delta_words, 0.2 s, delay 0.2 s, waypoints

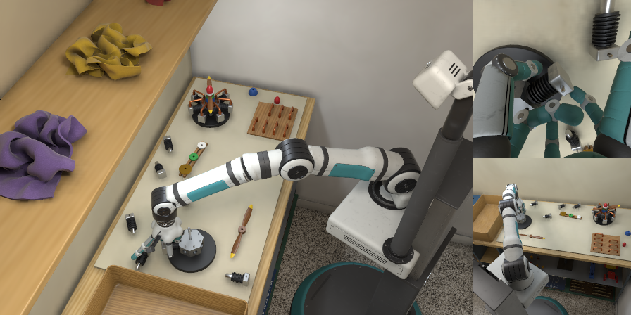R -229 1414 887, -4 100 2, -19 -3 98, 53, tips 0 -34 147, 117 -38 125, 20 28 146, -20 28 146, 20 7 93. Base. Camera 1487, 0 74 67, 100 0 0

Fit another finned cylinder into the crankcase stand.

R left 1 up 16 tipleft 1 open 1i500500500m500500500r499501500l500500500 B500500501
